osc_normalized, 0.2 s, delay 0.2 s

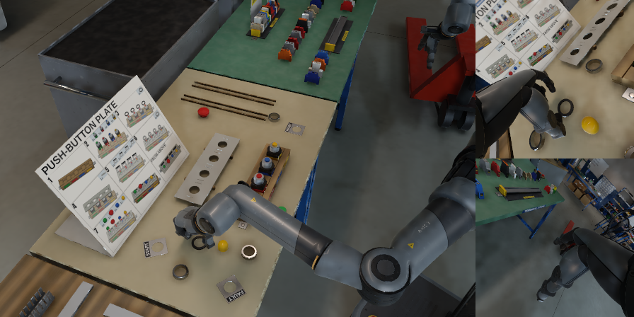R 441 -429 153, 0 0 -100, 58 -82 0, 96, tips 17 -13 122, 29 106 123, 6 107 125, -18 107 121. L 552 596 39, -1 -2 -100, -100 -1 1, 30, tips 17 -14 108, 27 -78 109, 6 -44 75, -13 -40 66. Base. Camera 20 1018 991, 48 -52 -71, -74 -67 0

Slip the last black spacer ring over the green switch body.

[0.000, 0.000, 0.000, 0.000, 0.000, 0.000, -1.00, 0.000, 0.000, 0.000, 0.000, 0.000, 0.000, 0.000, 0.000, 0.000, 0.000, 0.000, 0.000, -0.003, 0.003, -0.014, 0.000, 0.000, 0.000, 0.37, 0.000, 0.000, 0.000, 0.000, 0.000, 0.000, 0.000, 0.000, 0.000, 0.000, 0.000, 0.000, 0.000, 0.000, 0.000]
